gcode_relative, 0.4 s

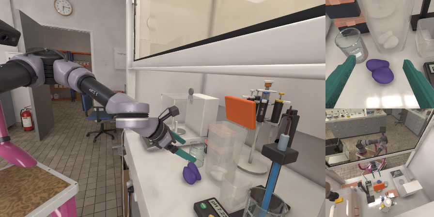R 554 443 139, 52 62 -59, 63 -74 -23, 80. Camera 656 -26 404, -39 89 -24, 91 42 6

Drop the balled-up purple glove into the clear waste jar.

G91 G1 X-13.8 Y-4.7 Z-37.3 A-11.3 B-0.5 C9.2 S80.0
